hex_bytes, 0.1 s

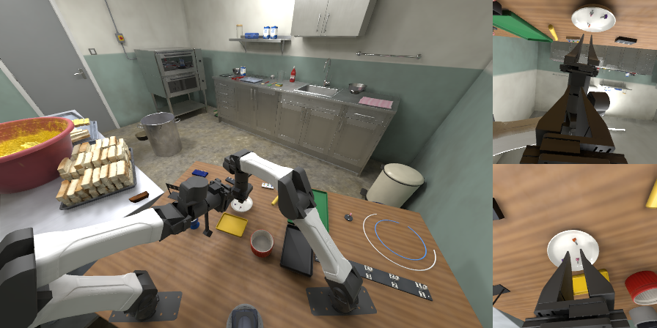R -6 613 528, -4 100 -5, 89 1 -46, 19. L -63 493 416, 57 32 76, -79 -4 61, 18. Camera 1508, 0 62 79, 100 0 0

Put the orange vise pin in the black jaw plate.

7FC7FB8127F07F37DBBFE800800800800800800C36
